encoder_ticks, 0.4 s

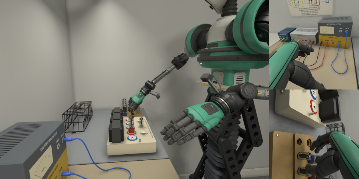R joints 0 68 -38 104 27 -19 -6, 424 -338 71, 38 -31 -87, 64 77 1, 36, tips 15 20 125, 24 71 126, 6 72 125, -10 40 66, -21 39 60. L joints -47 19 12 140 3 -35 60, 340 279 201, 50 -32 -81, -78 -57 -25, 96, tips 15 12 123, 21 -106 124, 4 -106 125, -13 -107 122, -28 -104 102. Torso joints 462. Base. Camera 507 685 411, -9 -98 -18, -100 10 -1
2050,2827,1620,3231,2360,1832,1975,36,15,20,125,24,71,126,6,72,125,-10,40,66,-21,39,60,1510,2262,2189,3644,2079,1647,2730,96,15,12,123,21,-106,124,4,-106,125,-13,-107,122,-28,-104,102,462,0,0,2048

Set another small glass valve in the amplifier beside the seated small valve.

2056,2797,1607,3196,2349,1845,1962,19,15,29,125,24,60,126,6,64,125,-10,40,66,-21,39,60,1510,2262,2189,3644,2079,1647,2730,96,15,12,123,21,-106,124,4,-106,125,-13,-107,122,-28,-104,102,462,0,0,2048
